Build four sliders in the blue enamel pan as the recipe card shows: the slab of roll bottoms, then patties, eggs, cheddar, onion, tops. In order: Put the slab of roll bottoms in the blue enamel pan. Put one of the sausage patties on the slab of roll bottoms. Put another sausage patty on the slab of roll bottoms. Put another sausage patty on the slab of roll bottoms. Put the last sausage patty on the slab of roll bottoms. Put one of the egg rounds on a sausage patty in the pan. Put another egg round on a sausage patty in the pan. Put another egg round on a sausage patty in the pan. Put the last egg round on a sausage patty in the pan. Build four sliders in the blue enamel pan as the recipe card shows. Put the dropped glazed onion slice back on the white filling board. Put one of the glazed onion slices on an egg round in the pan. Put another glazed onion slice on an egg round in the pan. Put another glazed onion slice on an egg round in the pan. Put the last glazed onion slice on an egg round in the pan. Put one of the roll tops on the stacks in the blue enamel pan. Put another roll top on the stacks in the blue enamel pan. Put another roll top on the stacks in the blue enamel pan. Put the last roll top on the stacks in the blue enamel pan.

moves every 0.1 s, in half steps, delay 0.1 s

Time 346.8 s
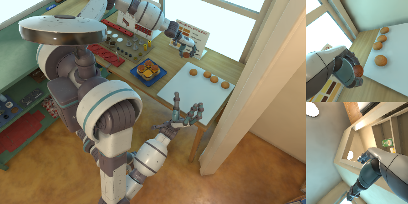C557 R530687374515419556554459426119t521486652i530630654m506630654e444761278 L549763527499600501401499487046t522476653i534410655m509410654e424652536

L432500474498548501500e427530518
L432500474498548499500e415562517
L426504468498550499500e407584515
L416498467498558499500e407584508
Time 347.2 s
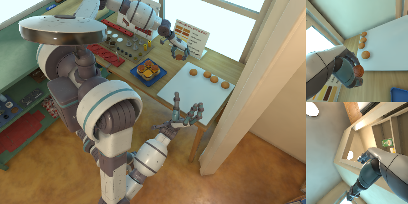C557 R530687374515419556554459426119t521486652i530630654m506630654e444761278 L532763520499600501404499527046t522476653i534410655m509410654e404660540

L404504462498566501500e421566502
L403500460498570499500e436540500
L404500458498570499500e451524497
L402508456497570503500e461520498
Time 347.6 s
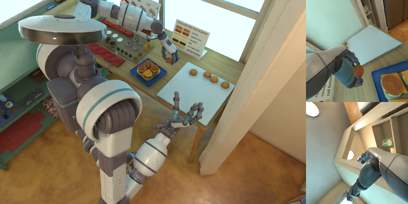C557 R530687374515419556554459426119t521486652i530630654m506630654e444761278 L515762514501600502423500563046t522476653i534410655m509410654e391669540

L404502458497568503500e469510498
L404504458497568503500e476506498
L405504460497568503500e482502499
L411502462499566504500e488500499
